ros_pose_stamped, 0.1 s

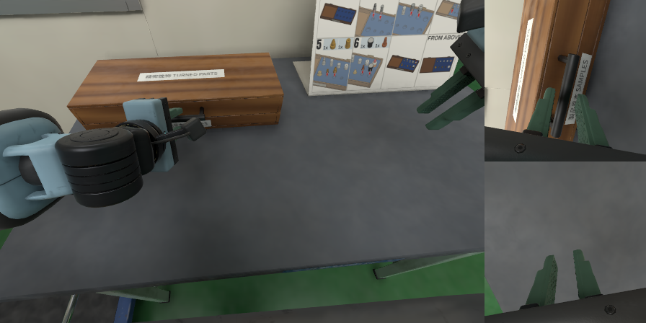R 461 -323 142, 18 8 -98, 98 -1 18, 22. L 555 105 71, 87 -16 -47, -48 -1 -88, 27. Base. Head -4 53. Camera 231 -5 354, 60 -4 -80, -7 -100 0
right_pose: {position: {x: 0.4610, y: -0.3227, z: 0.1422}, orientation: {x: 0.703, y: 0.704, z: 0.094, w: 0.035}}
right_gripper: {position: 0.0219}
left_pose: {position: {x: 0.5549, y: 0.1052, z: 0.0715}, orientation: {x: -0.579, y: 0.632, z: -0.412, w: 0.309}}
left_gripper: {position: 0.0268}
base: {forward: 0.0000, left: 0.0000, turn_left: 0.000}
head: {pan: -0.069, tilt: 0.926}

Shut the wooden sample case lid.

left_pose: {position: {x: 0.5411, y: 0.1081, z: 0.0795}, orientation: {x: -0.579, y: 0.632, z: -0.412, w: 0.309}}
base: {forward: -0.0001, left: 0.0000, turn_left: 0.000}
